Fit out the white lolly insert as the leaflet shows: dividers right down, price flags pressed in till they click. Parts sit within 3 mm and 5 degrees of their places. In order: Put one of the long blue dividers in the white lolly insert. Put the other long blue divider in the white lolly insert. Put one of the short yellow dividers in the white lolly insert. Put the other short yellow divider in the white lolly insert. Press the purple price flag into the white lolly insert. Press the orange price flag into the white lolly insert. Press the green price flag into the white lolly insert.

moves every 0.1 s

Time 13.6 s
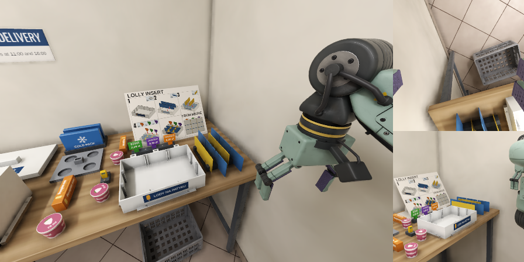C531 R547571303500600500400500495120e578553230 E497531

hold
B504502500
B514508500
B527515500
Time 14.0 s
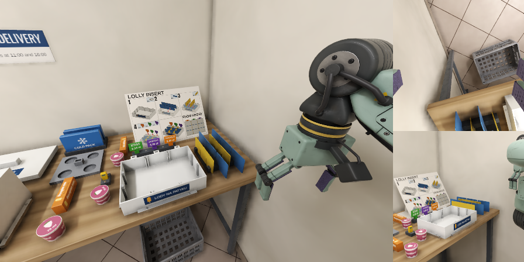C531 R547571303500600500400500495120e578553229 E497530

B540522500
B549527500
B552529499
B550528499
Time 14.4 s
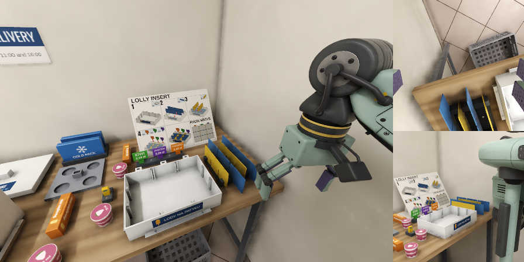C531 R547571303500600500400500495120e578553230 E497531

B544525500
B534519500
B522512500
hold
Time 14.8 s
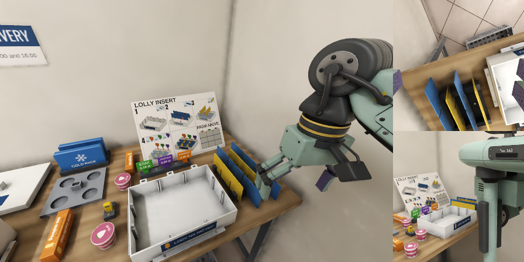C531 R547571303500600499400500495120e579552229 E497531

hold
hold
hold
hold
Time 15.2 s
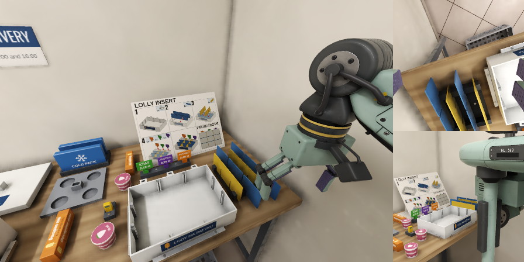C531 R547571303500600500400500495120e578553230 E497531

hold
hold
E500503
E503518
E506540
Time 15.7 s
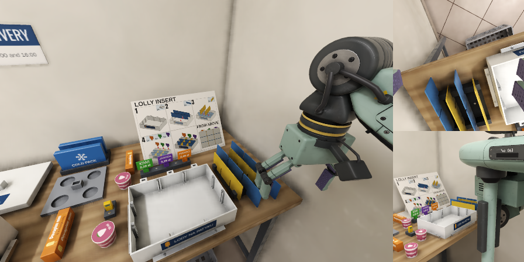C532 R547571303500600500400500495120e578552230 E497531

E509555
E508551
hold
hold
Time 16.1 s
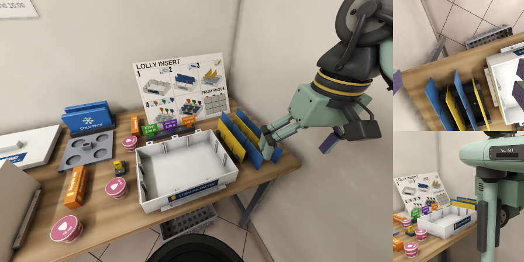C544 R550566303500600500400500498120e578548229 E499543

hold
hold
hold
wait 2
R499501504500505500460
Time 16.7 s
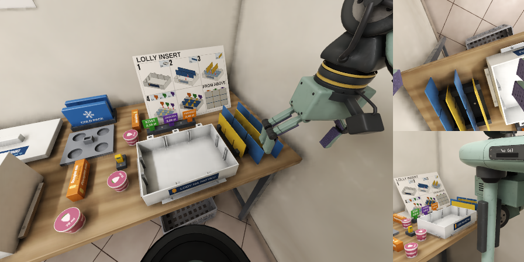C545 R550566303500600500400500499120e578547229 E499544

R498503508500511500460
R497505512500517500460
R497506515500521500460e497491507
R497506517500524500460e500495513
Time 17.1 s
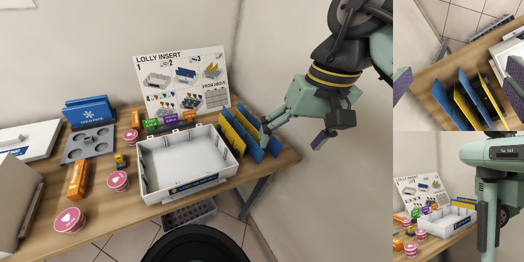C545 R549567307500600499402500521098e577544230 E499544

R496507519500527500460e503500517
R495508520501529500460e503501519
R495508521501530500460e501498517
R495508521500530500460e501498518
